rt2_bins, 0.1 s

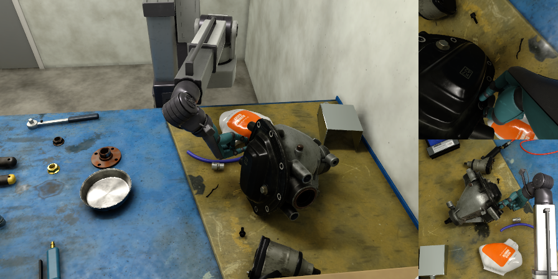R 63 -679 1056, 96 22 -20, -15 -21 -97, 0, tips 5 37 122, 26 53 121, 7 36 81, -8 30 75, -18 32 65. Camera -97 -1334 1703, 6 73 -69, 100 -8 0

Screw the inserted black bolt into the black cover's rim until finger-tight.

0 128 128 128 128 128 128 253 130 127 128 128 128 128 128 128 128 128 128 128 128 128 128
